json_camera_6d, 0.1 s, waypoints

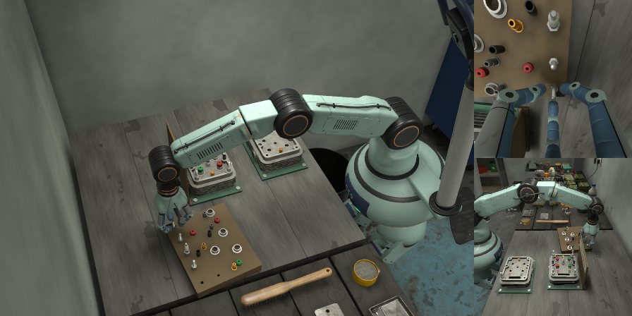R -186 188 1507, 0 69 73, -100 -4 4, 27, tips 0 -21 146, 19 10 147, -18 11 146. Base. Camera 1287, 1 -69 -73
{"arm": {"position": [-0.186, 0.188, 1.507], "rotation": [-0.056, 0.726, -0.685, -0.998, -0.038, 0.041], "gripper": 0.027, "thumb": [0.000, -0.021, 0.146], "index": [0.019, 0.010, 0.147], "middle": [-0.018, 0.011, 0.146]}, "base": [0.000, 0.000, 0.000]}

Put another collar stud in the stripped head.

{"arm": {"position": [-0.186, 0.198, 1.517], "rotation": [-0.056, 0.726, -0.686, -0.998, -0.040, 0.040], "gripper": 0.027, "thumb": [0.000, -0.021, 0.146], "index": [0.019, 0.010, 0.147], "middle": [-0.018, 0.011, 0.146]}, "base": [0.000, 0.000, 0.000]}
